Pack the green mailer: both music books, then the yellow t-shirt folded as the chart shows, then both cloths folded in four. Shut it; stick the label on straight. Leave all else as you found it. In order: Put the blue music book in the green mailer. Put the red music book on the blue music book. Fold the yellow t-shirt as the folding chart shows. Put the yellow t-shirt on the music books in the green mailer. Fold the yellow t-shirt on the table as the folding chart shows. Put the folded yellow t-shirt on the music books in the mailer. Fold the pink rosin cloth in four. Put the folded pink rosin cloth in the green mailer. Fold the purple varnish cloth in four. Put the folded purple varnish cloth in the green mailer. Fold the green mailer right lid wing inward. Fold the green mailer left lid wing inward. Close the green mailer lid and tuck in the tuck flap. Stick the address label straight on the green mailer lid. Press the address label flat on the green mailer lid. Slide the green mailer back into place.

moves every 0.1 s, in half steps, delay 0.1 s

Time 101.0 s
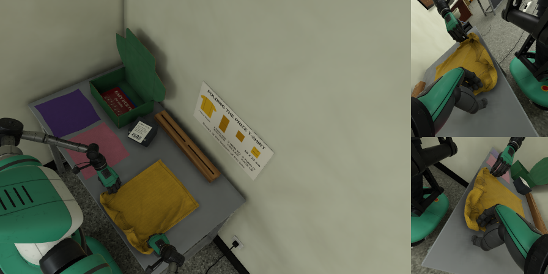C556 R515884342500600500441500581030t515524624i521569625m504569625r488570622l472572609e515813246 L456882410500600500428500569030t515475624i521431625m504430625r488430621l473428609e361808428

L500506500
R500504500 L500506500
Rm500500501
R501504498
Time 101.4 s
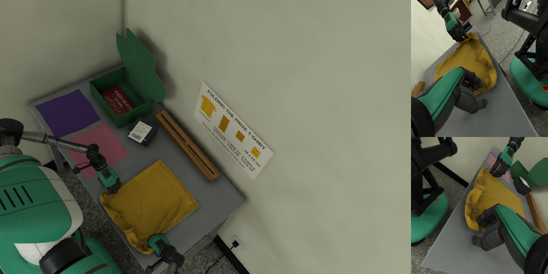C556 R515884342500600501441499581029t515524624i521569625m504569625r488570622l472572609e515813246 L456883410501600500428500569030t515475624i521432625m504431626r488430621l473428609e361808428

R501504498 Li500499500
L500502500i500499501m500500501
Rm500501500
Li500498501
Rm500499500r500499500l500499500 Li500500501m500501500
Rt500501500i500499500m500499500r500495500l500495500 Lt500499500i500502500r500505500l500505500
Rt501507499i500497500m500498500r500494500l500494500 Lt500494499i500504499m500502499r500508500l500508500
Rt500502500i500499500m500499500r500497500l500497500 L500504500t500499500i500503499m500501500r500504500l500504500
Rt500507498i500496499m500498499r500497500l500497500 Lt500496499i500504499m500502499r500505500l500505500
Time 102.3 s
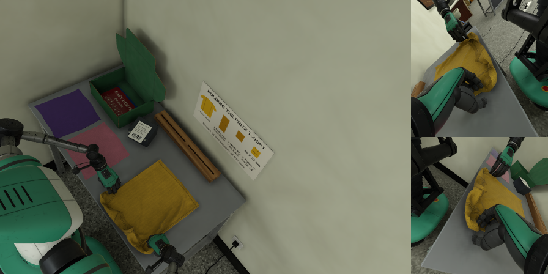C556 R515885342500600501442499581021t515530623i521566625m504567624r488564622l472566609e515813246 L456883410501600500428500569023t515472624i521436625m504433625r488437622l473435609e361808428

Rt499500500i500498500m500498500r500501500l500501500 Lt500500501i500501500m500502500r500498500l500498500
Rt500503500i500498500m500499500r500498500l500498500 L499504502t500497500i500501500m500501500r500502500l500502500
Rt501509498i500495499m500498500r500498500 Lt501490498i500504499m500502500
Rt500499501i500499501m500499501r500501500l500501500 Lt500498499i500499500m500500501r500501500l500501500
R501506498t500502500i500498500m500499500r500497500l500497500 L499504502t500503501i500498501m500501501r500497500l500497500
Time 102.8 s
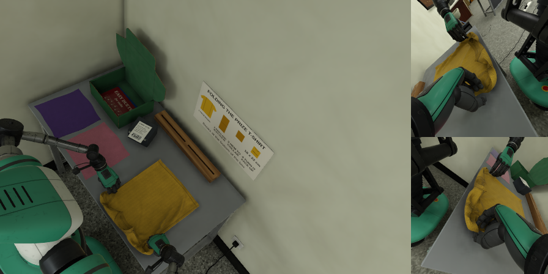C556 R515885342500600501442499581014t516535623i521563625m504564625r488563622l472566609e515813246 L456883410501600500428500569015t516466623i521438624m504435625r488438622l473436609e361808428

Rt499494502i500502501m500501501r499500500l501500500 L500504500t499505502m500500501r500499500l500499500
Rt500498500i500501500m500501500r500497500l501497500 Lt500502501r500502500l500502500
Rt500505499i500497500m500499500r500497500l500497500 Lt500494499i500501500m500502499r500505500l500505500
Rt500502500i500499500r500499500l500499500 Lt500497500m500503500r500502500l500502500
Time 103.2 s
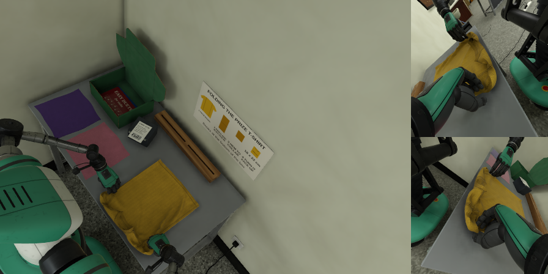C556 R515885342500600501442499581015t515533623i521562625m504564624r487561622l472563609e515813246 L456883410501600500428500569016t515468624i521438625m504436625r488439622l473437609e361808428

Rt500503499m500500501r500499500l500499500 Lt500496499m500501500r500503500l500502500
Rt501511497i500495499m500497500r500498500l500499500 Lt501489497i500505499m500503499l500502500
R500504497t502520493i500490497m500495499l500498500 L499504502t499500500i500498501m500501500r500501500l500501500
Lt500495499i500501500m500502500r500501500l500502500
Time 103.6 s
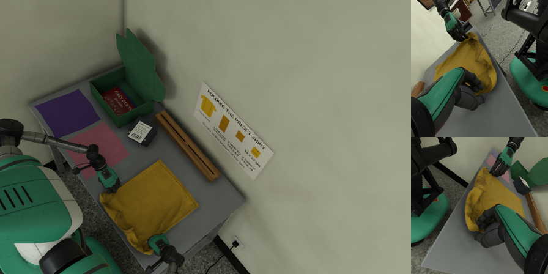C556 R515885342500600501442499581002t516543621i521558624m504560624r487559622l472562609e515813246 L456884410501600500428500569007t516461622i521440624m504439624r488441622l473439609e361808428

Rt501510496m500497499r500498500l500498500 Lt499505502i500499501m500501501r500498500l500498500
R500504500t501510496i499492497m500497499r500498500l500498500 Lt500502500i500499500m500499500r500502500l500502500
Rl500498500 Lt501495498i500503499m500502499l500502500
R500506500t501509497i499492498l500498500 L499506502t500502500i500500501m500499500r500501500l500501500
